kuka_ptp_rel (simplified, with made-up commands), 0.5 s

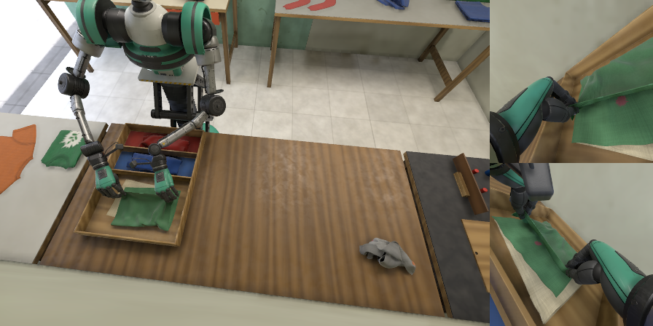R joints 44 34 -59 79 48 -21 9, 610 -85 47, 29 26 -92, 80 46 38, 0, tips 14 45 124, 21 51 126, 2 47 125, -12 47 122, -27 49 109. L joints 34 12 -46 78 -27 -70 67, 613 127 47, 32 24 -92, -88 -30 -38, 0, tips 18 -41 125, 21 -50 126, 5 -45 124, -12 -47 122, -27 -48 110. Torso joints 317. Base. Camera 892 485 962, -48 -5 -88, -11 99 1

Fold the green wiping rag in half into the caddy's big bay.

R: PTP_REL {A1 -3.95, A2 2.07, A3 1.79, A4 6.13, A5 -5.72, A6 -3.57, A7 3.71}
L: PTP_REL {A1 -4.10, A2 2.14, A3 0.32, A4 6.30, A5 1.13, A6 -3.27, A7 1.33}
